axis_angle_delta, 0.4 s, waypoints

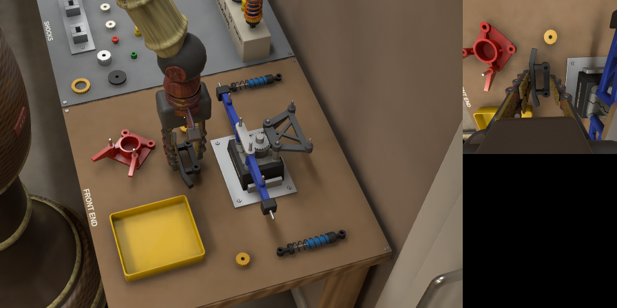R 550 -27 41, -1 0 -100, 89 45 0, 40. Camera 738 -822 1191, -7 57 -82, 99 15 2

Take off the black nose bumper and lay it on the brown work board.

position: -0.1 0.0 -0.3; rotation: -0.20 -0.97 0.09 0.1; gripper: 3.2
